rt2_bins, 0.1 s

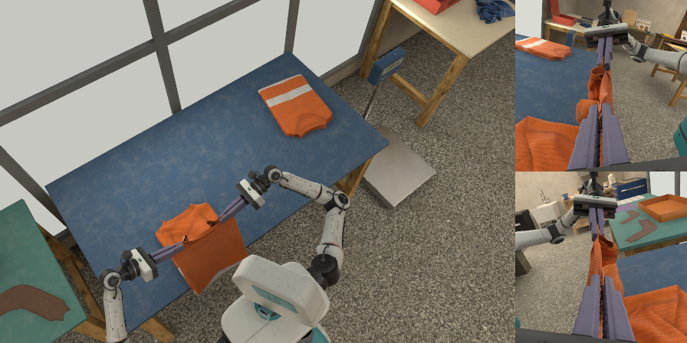R 437 -70 274, -1 95 -30, 92 -11 -38, 5. L 442 118 275, -6 -95 -30, -93 -6 37, 5. Base. Camera -83 217 1684, 37 -32 -87, -62 -79 3

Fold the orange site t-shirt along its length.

0 137 128 123 126 136 123 255 136 128 123 131 136 131 252 128 128 128
